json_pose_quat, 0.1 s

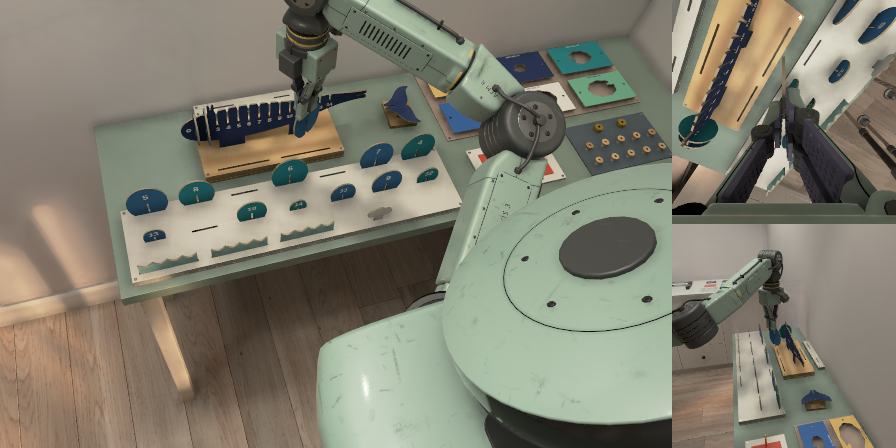R 727 23 186, -1 0 -100, -85 -52 1, 2. Base. Camera 48 266 971, 47 -24 -85, -31 -94 9
{"arm": {"position": [0.727, 0.023, 0.186], "rotation": [0.003, 0.873, -0.488, -0.002], "gripper": 0.002}, "base": [0.000, 0.000, 0.000]}

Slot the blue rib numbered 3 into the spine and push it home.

{"arm": {"position": [0.745, 0.057, 0.213], "rotation": [0.004, 0.929, -0.370, -0.002], "gripper": 0.000}}
